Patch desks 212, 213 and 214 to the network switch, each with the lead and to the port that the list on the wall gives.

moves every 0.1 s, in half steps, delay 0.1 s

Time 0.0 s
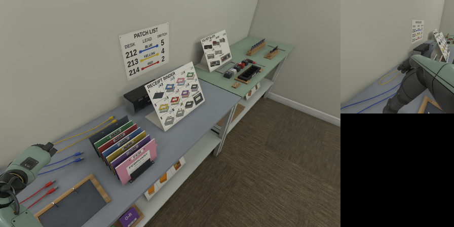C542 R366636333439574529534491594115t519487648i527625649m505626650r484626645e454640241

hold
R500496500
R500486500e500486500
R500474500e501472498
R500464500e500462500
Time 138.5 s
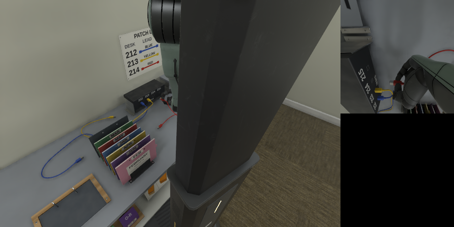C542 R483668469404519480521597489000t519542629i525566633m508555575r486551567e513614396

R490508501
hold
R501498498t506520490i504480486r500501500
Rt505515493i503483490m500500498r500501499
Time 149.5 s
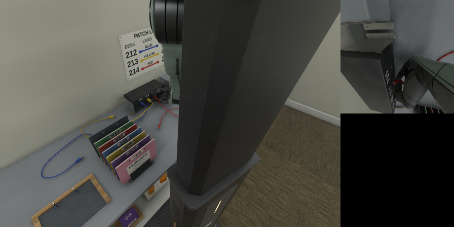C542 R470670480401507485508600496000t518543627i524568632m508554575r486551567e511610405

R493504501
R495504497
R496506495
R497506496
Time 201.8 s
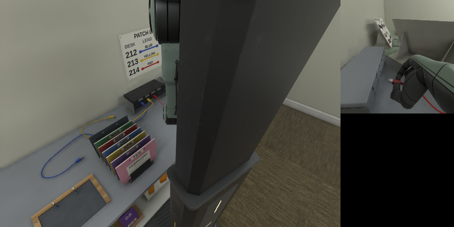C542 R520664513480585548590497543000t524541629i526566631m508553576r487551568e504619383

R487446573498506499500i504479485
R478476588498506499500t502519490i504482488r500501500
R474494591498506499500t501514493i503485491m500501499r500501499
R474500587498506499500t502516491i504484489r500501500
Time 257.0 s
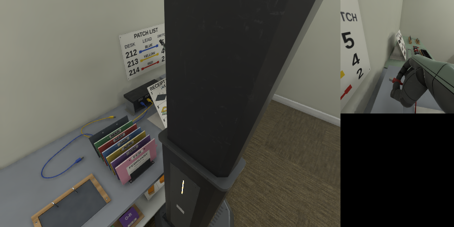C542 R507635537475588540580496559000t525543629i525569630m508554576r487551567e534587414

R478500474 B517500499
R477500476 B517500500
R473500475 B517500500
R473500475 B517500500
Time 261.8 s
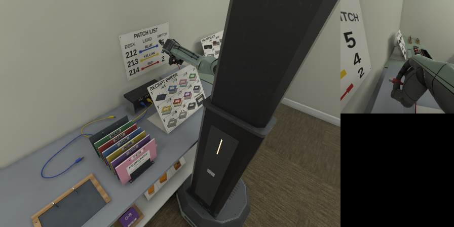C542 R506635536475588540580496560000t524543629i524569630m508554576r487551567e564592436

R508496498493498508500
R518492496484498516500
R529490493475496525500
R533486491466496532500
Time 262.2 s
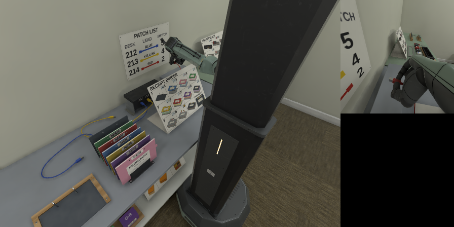C542 R507634536469588535580504560000t524543629i524569630m508554576r487551567e566593436

R535486490463494537500t500520489
R535488490462494539500
R538492489462494539500
R538496489462494536500
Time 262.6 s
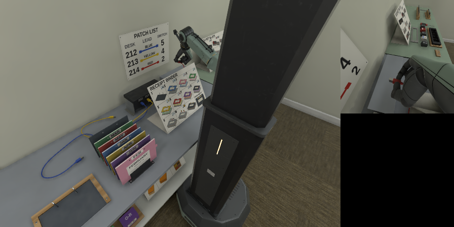C542 R514631532444582511571541557000t523543629i524569631m508554576r487551567e575595438

R536500488462492536500
R535504490462492539500
R535512490462494539500
R536518488461494538500
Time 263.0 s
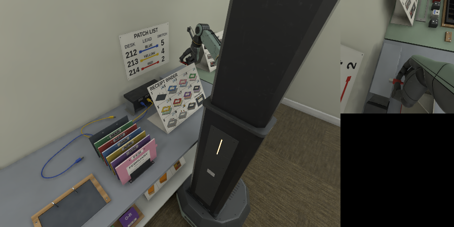C542 R521630528423562487552573544000t522544629i524569631m508554576r487551567e584595442

R536522488461494538500
R535526487462494539500
R533526486463494537500
R529524489466494532500
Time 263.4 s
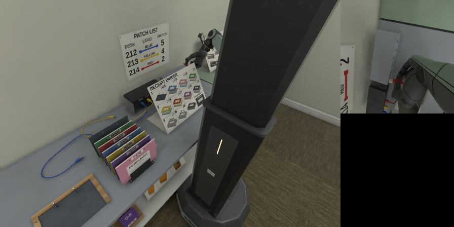C542 R528634524410530469525595521000t522544629i524569631m508554576r487551567e591594447

R521518491475496525500
R516510493484498516500
R507506495492498507500
hold
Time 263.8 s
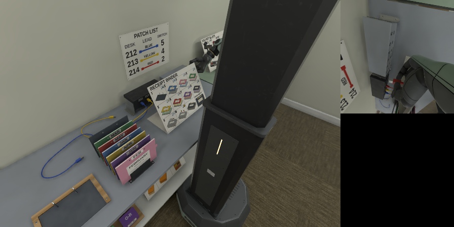C542 R532637522407505463504600502000t522544629i524569631m508554576r487551567e595591454

hold
hold
hold
R500504500
R500514500e501514498
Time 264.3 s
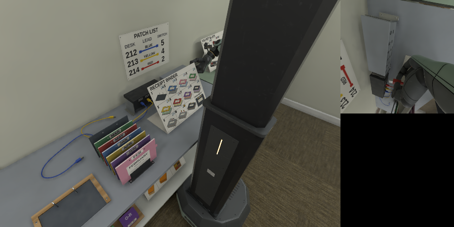C542 R533637522407504463504600501000t522544629i524569631m508554576r487551567e595591454

R500526500e501532498
R501540498e501542498
R500548500e500542500
R502550501e500542500
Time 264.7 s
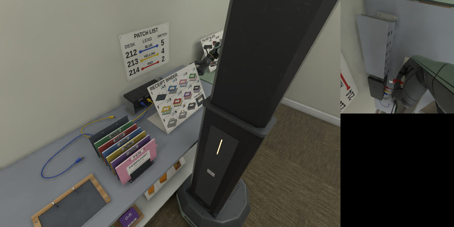C542 R533643522407504462504600501000t522544629i524569631m508554576r487551567e595597454

R500548500e500542500
R500546500e501542498
R500540500e501542498
R500538500e501542498
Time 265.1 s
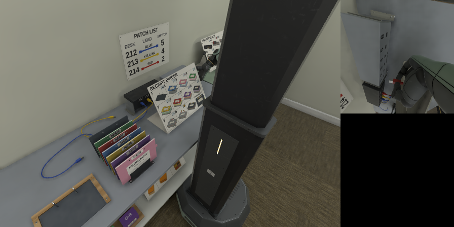C542 R533654522407504462504600501000t522544629i524569631m508554576r487551567e595606455

R500540500e501542498
R500542500e501542498
R500540500e501542498
R500532500e500542496
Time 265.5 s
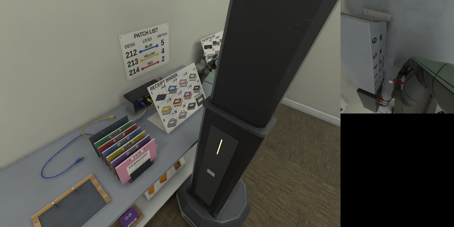C542 R533663522407504463504600501000t522544629i524569631m508554576r487551567e595616455

R500518500e500534496
R500506500e501514498
hold
hold
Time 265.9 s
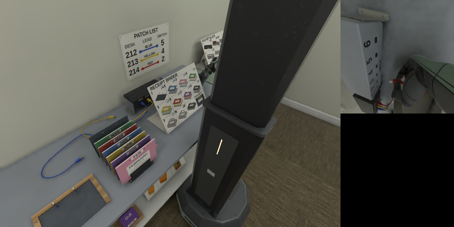C542 R533668522407504463504600501000t522544629i524569631m508554576r487551567e595622454

hold
hold
R486502497498500499500
R471504495496500495500
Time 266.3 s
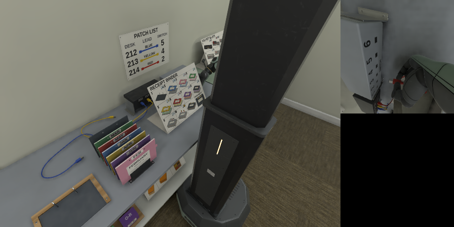C542 R532668522407504463504600501000t522544629i524569631m508554576r487551567e595622454

R460504494493500492500
R456504493493500492500
R456506493492500493500
R458504493492500493500
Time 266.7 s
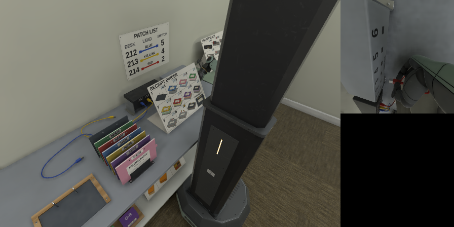C542 R523669521408507462509599496000t522544629i524569631m508554576r487551567e591621456

R464502494494500494500
R472504496496500495500
R485502498
hold
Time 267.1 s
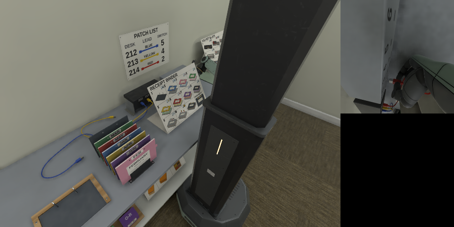C542 R516670520408509462513599491000t522544629i524569631m508554576r487551567e587619458

hold
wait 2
R497500501508512507500
R496500503514522512500
R498502499515522515500
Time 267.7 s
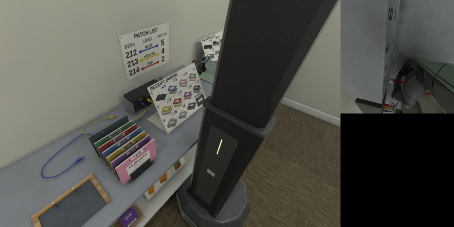C542 R515670520407508465511599493000t522544629i524569631m508554576r487551567e587621455

R497502501513518514500
R496502503507512508500
R495502504
R495504502
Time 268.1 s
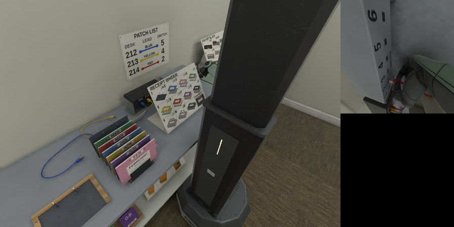C542 R514670521402502478502600501000t522544629i524569631m508554576r487551567e590626446

R495504497
R495504497t503519489
R495504497
R497504498498498499500
